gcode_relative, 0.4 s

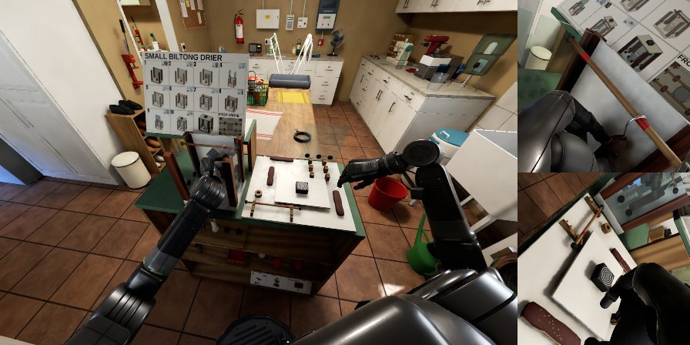R 358 -472 128, 29 -14 -95, 48 88 2, 23, tips 15 20 124, 15 74 125, 6 43 74, -10 40 66, -21 39 60. L 597 -81 170, 60 -71 -37, -76 -65 0, 3, tips 15 -33 124, 16 -57 126, 6 -45 62, -10 -43 56, -22 -42 51. Base. Head -20 42. Camera 70 -31 576, 70 -25 -67, -34 -94 0

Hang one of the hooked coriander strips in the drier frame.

T1 G91 G1 X0.0 Y0.0 Z0.0 A0.0 B0.0 C0.0 S23.4
T2 G91 G1 X0.0 Y0.0 Z0.0 A0.0 B0.0 C0.0 S9.1
T2 M100 (thumb) 0.0 13.0 2.3
T2 M100 (index) -2.6 -13.8 3.3
